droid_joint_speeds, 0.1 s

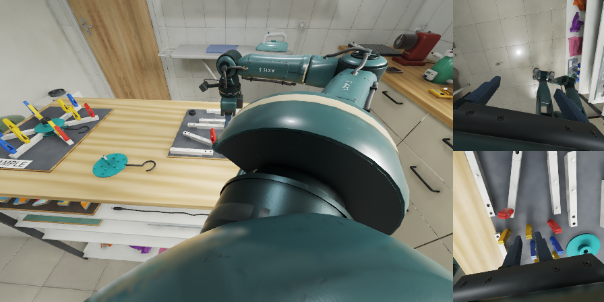R joints 83 108 -86 110 -89 86 -20, 276 -537 86, 1 0 -100, 37 -93 0, 27. L joints 123 85 -107 135 -77 99 -129, 292 320 165, 0 0 -100, 0 -100 0, 110. Torso joints 406. Base. Head -65 45. Camera 64 -73 456, 30 -64 -70, -90 -43 0

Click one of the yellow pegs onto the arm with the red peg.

[-0.10, -0.02, -0.14, -0.01, -0.06, -0.24, 0.01, 0.75, 0.00, 0.01, 0.00, 0.00, 0.00, 0.00, 0.00, 0.00, 0.000, 0.000, 0.000, 0.00, 0.00, 0.00]
